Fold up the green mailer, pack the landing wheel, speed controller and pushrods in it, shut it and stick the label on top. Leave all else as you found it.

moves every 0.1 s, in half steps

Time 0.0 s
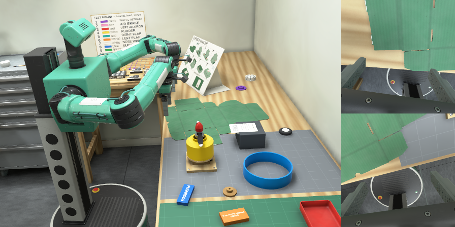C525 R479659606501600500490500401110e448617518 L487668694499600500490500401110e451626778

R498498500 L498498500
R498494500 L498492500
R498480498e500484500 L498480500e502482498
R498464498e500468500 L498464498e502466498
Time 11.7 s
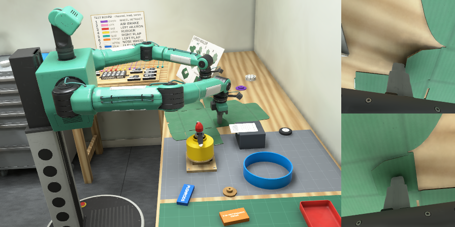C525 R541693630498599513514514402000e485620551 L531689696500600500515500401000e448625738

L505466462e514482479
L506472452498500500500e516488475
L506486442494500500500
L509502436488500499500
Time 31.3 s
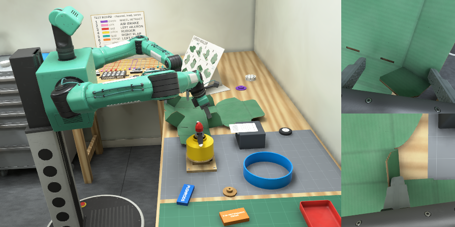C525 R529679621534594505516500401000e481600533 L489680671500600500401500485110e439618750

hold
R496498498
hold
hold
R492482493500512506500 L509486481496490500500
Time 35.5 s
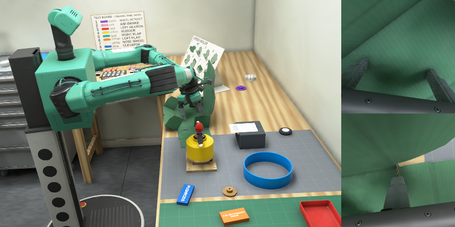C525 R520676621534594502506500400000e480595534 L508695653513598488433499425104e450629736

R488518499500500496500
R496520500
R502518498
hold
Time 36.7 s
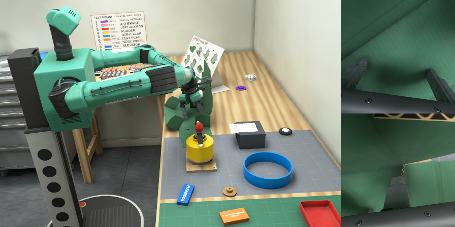C525 R522676625535594503511500401000e481597537 L510695655513598488436499423103e449629736

R542522525500492500500 L528520534502490500500
R539524521500494500500 L524520530502490500500
R529524512498494500500 L520520526502492500500
R518524503
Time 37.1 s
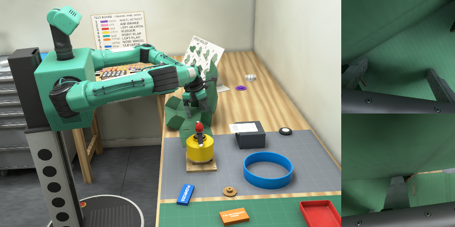C525 R528676630535594506515500401000e482598542 L514695660513599489440499420103e449629737

L507520511
hold
hold
R496520494498502504500 L500506502
R487518491498504504500 L492490497500502500503
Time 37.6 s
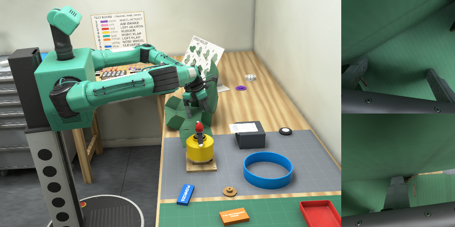C525 R528676630535594506515501401000e482598542 L514695660513599490440499420104e449628737

R479518482498506502500e498496494 L478478494502514500500
R476516474498508500500 L464468493504526502500
R478516466498508500500 L460468495506532502500
R484516467498508502500 L460472497506534502500
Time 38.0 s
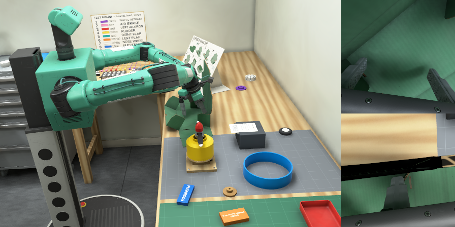C525 R523676627535594504511501401000e481596539 L508689659510599490428500431106e448625739

R492516469498508502500 L460476501506532504500
R500516474498506502500 L460478503506532504503e495480508
R501516484498504502500 L458480503506532504500
L458480505506532502500
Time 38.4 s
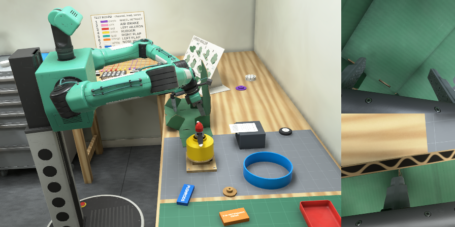C525 R521677622534594502506500400000e480596535 L498684660505600492413501451109e446621742

L457480507506532502500
L457482507506532504500
L461484515508532505500
L468486530508532503500
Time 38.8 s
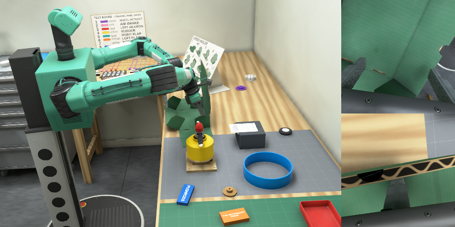C525 R521677622534594502506500400000e480596535 L489680662502600496403501475109e443619745

L478494549506528502500
L490502559506522502500
R506512496 L494504550504514502500e476494522
L496502530502508502500
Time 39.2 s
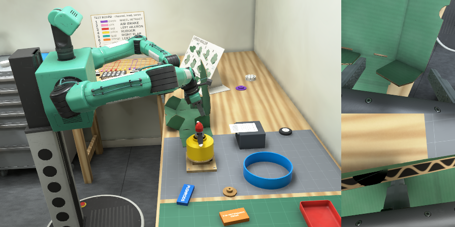C525 R521677623534594502506500400000e480596535 L486680673500600499400500492109e437617752

L499500514502504500500
hold
hold
hold
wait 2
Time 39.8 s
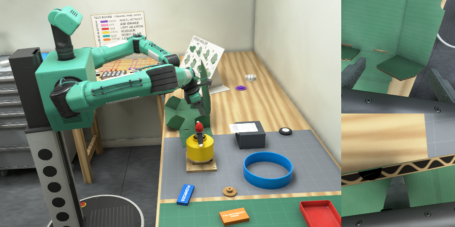C525 R521677622534594502506500400000e480596535 L486680675500600500400500494109e436617753

L502500498
hold
hold
hold
L512504495
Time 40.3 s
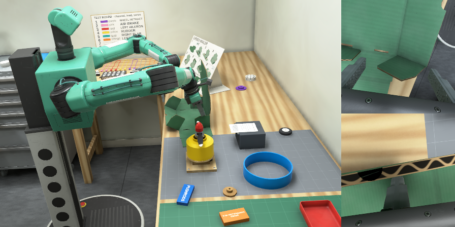C525 R521677622534594502506500400000e480596535 L486680675500600500400500494109e436617753

L531504494500502500500
L556486498
L574468501500500500477
L564476501
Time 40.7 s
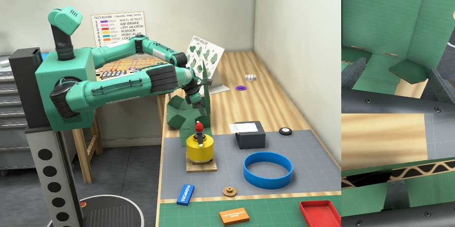C525 R521677622534594502506500400000e480596535 L498677675499600500400499494109e441617748

L540494501500500498460
L526506502500500498480
L520510499500500498494
L512512499e507500492
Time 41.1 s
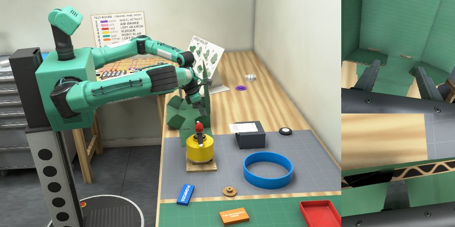C525 R521677622534594502506500400000e480596535 L505678675500600500400500494063e443617745

L506514498
L504512500
R504510496 L502512500
R504500496
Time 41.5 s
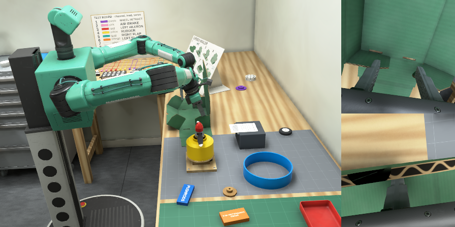C525 R521677622534594502506500400000e480595535 L506679675501600500400501494061e444617745

R502486494
R490462479499504514500
R477446456498508526500 L498510500500500504500
R479460426500512524500
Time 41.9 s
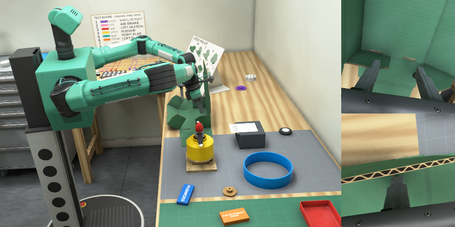C525 R519670617525597500503499400000e478592531 L507679675501600500400501494062e444617745

R487484405501516518500
R502498398501522516500
R513504401501528518500e476510440
R529514410503530518500
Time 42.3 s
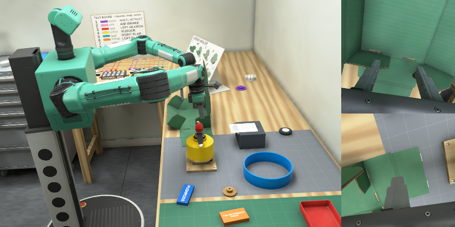C525 R519668596511599499486500401000e473594514 L507679675501600500400501494062e444617745

R538524419503530516500
R539546429501526512500
R534568440501520508500
R523588464500512504500
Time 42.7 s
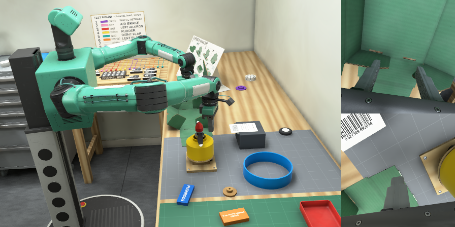C525 R527678580501600500467500405000e471601508 L507679675501600500400501494062e444617745

R509594483e511542509
R502572496500502500500e511530513
R500542500
R498518500
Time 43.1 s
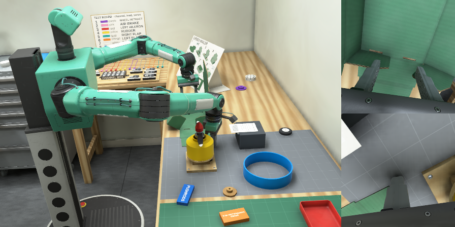C525 R529694577500600500465500406000e473608509 L507679675501600500400501494062e444617745

hold
hold
R498456502
R495410508500498500500
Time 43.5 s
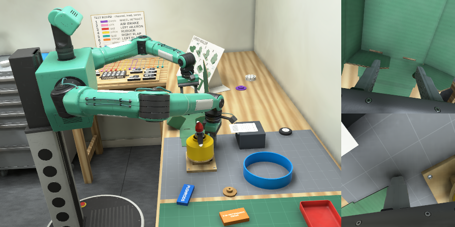C525 R529691577500600500465500406000e472607509 L507679675501600500400501494061e444617745

R486396523498492498500
R475410540498486496500e497452512
R466432560497480490500
R458452575497474486500
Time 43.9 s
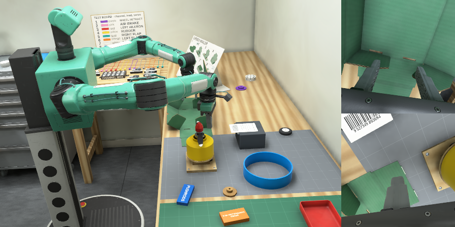C525 R524672586505600499474500403000e471597510 L507679675501600500400501494062e444617744

R462474585497470484500
R471486592497472482500
R489496599497478482500e527486574
R507504601499484480500e528490584
